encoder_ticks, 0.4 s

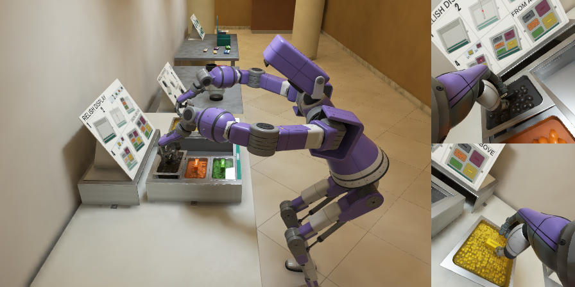R joints 128 47 -88 75 -106 64 -149, 689 -273 124, 0 1 -100, 100 1 0, 29, tips 15 25 124, 24 69 126, 6 69 125, -10 40 66. L joints 137 36 -101 77 75 -61 47, 694 170 133, 2 1 -100, -100 2 -2, 11, tips 14 -33 124, 23 -59 125, 7 -59 126, -10 -43 56. Torso joints 319. Base. Camera 461 1251 817, 4 -87 -49, -100 -4 0
3508,2581,1051,2901,838,2773,356,29,15,25,124,24,69,126,6,69,125,-10,40,66,3612,2453,893,2929,2897,1350,2579,11,14,-33,124,23,-59,125,7,-59,126,-10,-43,56,319,0,0,2048

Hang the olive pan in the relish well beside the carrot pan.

3519,2582,1030,2902,847,2763,360,30,15,25,125,24,70,125,6,69,125,-10,41,66,3595,2454,868,2934,2884,1387,2595,0,15,-53,116,22,-48,121,6,-48,121,-10,-43,56,320,0,0,2048
